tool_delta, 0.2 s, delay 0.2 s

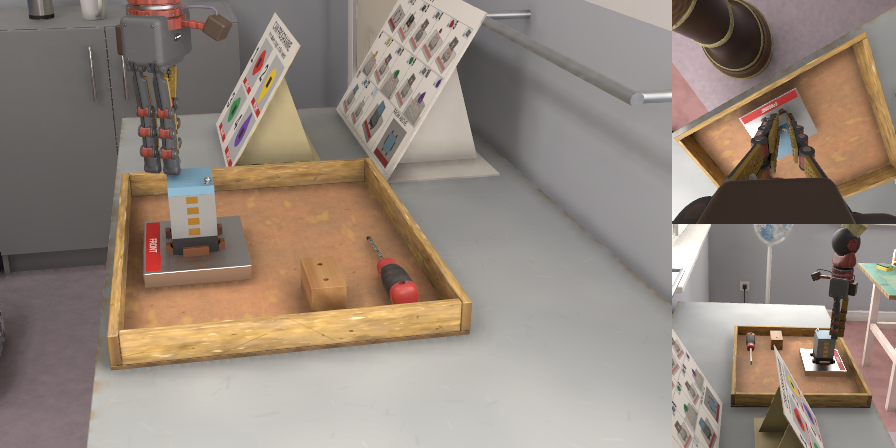R -214 356 1045, 0 100 0, 25 0 97, 15. Base. Camera 494, 0 40 92, 100 0 0

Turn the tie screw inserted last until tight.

R499497501500500436500 B500500500
